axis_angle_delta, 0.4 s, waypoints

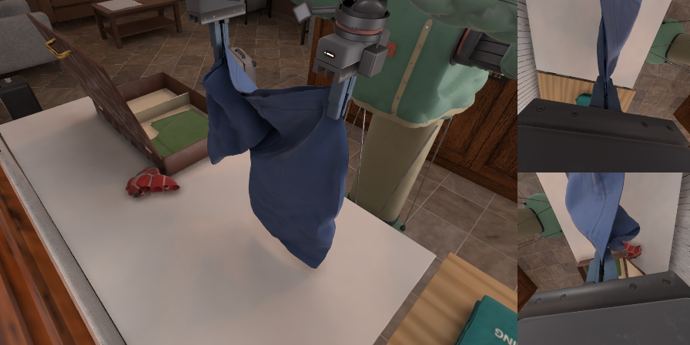R 738 -145 473, 0 5 -100, 100 -1 0, 4. L 740 159 472, 0 -5 -100, -100 1 0, 3. Base. Camera 1146 394 736, -52 -53 -67, -72 69 1

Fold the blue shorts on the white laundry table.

right position: 0.0 0.0 0.0; rotation: 0.55 -0.11 -0.83 0.1; gripper: 0.0
left position: 0.0 -0.1 0.0; rotation: -0.18 -0.76 0.63 0.1; gripper: 0.0
base: 0.0 0.0 0.0
